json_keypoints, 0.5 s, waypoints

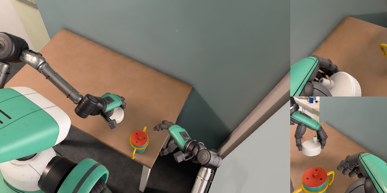R 376 -331 985, -21 50 -84, 76 62 18, 77, tips 15 1 125, 21 93 126, 4 93 125, -12 94 122, -28 95 107. L 401 -115 948, 0 1 -100, -98 20 0, 67, tips 16 -7 124, 21 -89 125, 4 -89 125, -12 -84 122, -28 -85 109. Base. Camera 39 -400 1856, 47 20 -86, 48 -88 5
{"right": {"points": [401.3, -391.3, 1085.8, 338.9, -361.7, 976.2, 413.2, -301.2, 993.5], "thumb": [15.2, 0.8, 124.9], "index": [21.0, 93.5, 125.6], "middle": [4.0, 92.8, 125.5], "ring": [-12.4, 94.1, 121.7], "little": [-27.6, 95.1, 106.9]}, "left": {"points": [400.7, -116.2, 1067.6, 358.7, -105.8, 947.6, 443.9, -123.5, 947.7], "thumb": [15.8, -6.9, 124.5], "index": [21.0, -88.6, 125.5], "middle": [3.8, -89.0, 125.2], "ring": [-12.5, -83.8, 121.6], "little": [-27.7, -85.0, 109.1]}, "base": [0.0, 0.0, 0.000]}

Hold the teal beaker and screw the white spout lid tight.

{"right": {"points": [393.6, -402.7, 1030.1, 325.5, -334.0, 944.0, 414.2, -296.7, 958.7], "thumb": [15.4, 0.4, 124.9], "index": [20.9, 93.6, 125.6], "middle": [4.1, 93.0, 125.5], "ring": [-12.5, 93.9, 121.7], "little": [-27.5, 95.3, 107.4]}, "left": {"points": [374.5, -209.3, 1116.5, 341.4, -195.0, 996.5, 408.8, -219.9, 996.5], "thumb": [16.6, -34.0, 121.0], "index": [20.2, -71.9, 124.6], "middle": [4.6, -77.2, 123.6], "ring": [-12.4, -83.5, 121.5], "little": [-27.7, -85.3, 109.1]}, "base": [-0.1, 0.1, 0.000]}
